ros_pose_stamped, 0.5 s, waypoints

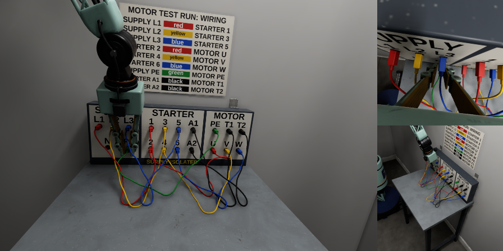R 699 -241 80, 31 14 -94, 41 -91 0, 22. Base. Camera 155 -617 337, 93 27 -24, 29 -95 7
pose: {position: {x: 0.6989, y: -0.2409, z: 0.0796}, orientation: {x: -0.963, y: -0.206, z: -0.168, w: 0.037}}
gripper: {position: 0.0220}
base: {forward: 0.0000, left: 0.0000, turn_left: 0.000}

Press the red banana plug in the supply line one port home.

pose: {position: {x: 0.6985, y: -0.2415, z: 0.1359}, orientation: {x: -0.963, y: -0.206, z: -0.169, w: 0.037}}
